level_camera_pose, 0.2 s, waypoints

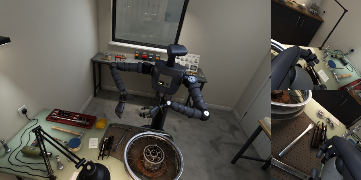R -31 1000 1067, 0 100 1, -22 1 -98, 15, tips 16 25 106, 18 65 106, 7 44 73, -10 41 65, -21 39 58. L 137 798 925, -87 40 27, 29 -3 96, 52, tips 15 -13 124, 24 -81 126, 6 -80 125, -10 -40 66, -22 -39 59. Base. Camera 1157, 6 54 84, 99 -11 0
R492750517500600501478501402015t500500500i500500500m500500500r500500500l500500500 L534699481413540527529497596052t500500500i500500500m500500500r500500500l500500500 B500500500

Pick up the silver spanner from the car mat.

R494753516500600500485500401017t500498501i499504502m500499502r500499501l501500501 Li499501500l500500499
